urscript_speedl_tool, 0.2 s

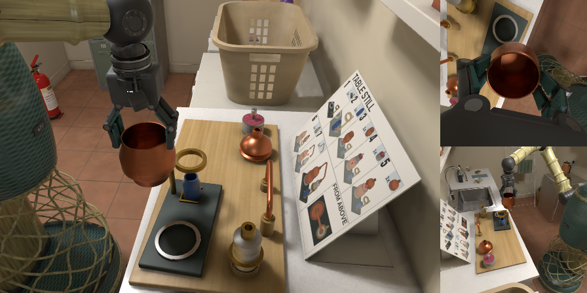R -143 383 505, 0 100 1, -100 0 2, 90. Camera 647, 0 63 78, 100 -1 0

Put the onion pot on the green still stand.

speedl(in_tool([0.157, -0.084, 0.158, 0.00, 0.00, 0.00]), a=5)
rq_move(71)
